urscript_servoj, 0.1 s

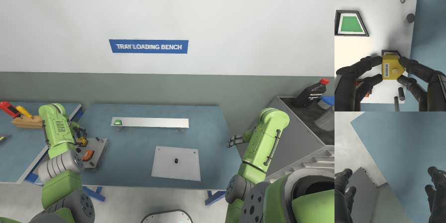R joints 42 -21 83 55 109 161 12, 376 -460 139, 0 0 -100, 57 82 0, 126, tips 18 -74 147, 18 74 147, -18 74 147, -18 -74 147. L joints 30 32 37 32 135 126 -83, 572 484 91, 0 0 -100, 99 -15 0, 26, tips 19 21 145, 18 -21 146, -18 -20 146, -18 20 146. Torso joints 751. Base. Camera 114 -9 750, 70 -8 -71, -12 -99 0
servoj([0.7309, -0.3617, 1.4459, 0.9624, 1.9014, 2.8041, 0.2076]) # right
rq_move(0) # right
set_thumb([0.018, -0.074, 0.147]) # right
set_index([0.018, 0.074, 0.147]) # right
set_middle([-0.018, 0.074, 0.147]) # right
set_ring([-0.018, -0.074, 0.147]) # right
servoj([0.5288, 0.5623, 0.6450, 0.5636, 2.3624, 2.2019, -1.4565]) # left
rq_move(203) # left
set_thumb([0.019, 0.021, 0.145]) # left
set_index([0.018, -0.021, 0.146]) # left
set_middle([-0.018, -0.020, 0.146]) # left
set_ring([-0.018, 0.020, 0.146]) # left
set_torso([0.751])
set_base([0.000, 0.000, 0.0000])

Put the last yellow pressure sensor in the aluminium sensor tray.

servoj([0.5289, 0.5598, 0.6399, 0.5666, 2.3668, 2.1951, -1.4520]) # left
rq_move(233) # left
set_thumb([0.018, 0.009, 0.141]) # left
set_index([0.018, -0.001, 0.138]) # left
set_middle([-0.018, -0.001, 0.138]) # left
set_ring([-0.018, 0.000, 0.137]) # left
set_base([0.000, 0.000, -0.0002])
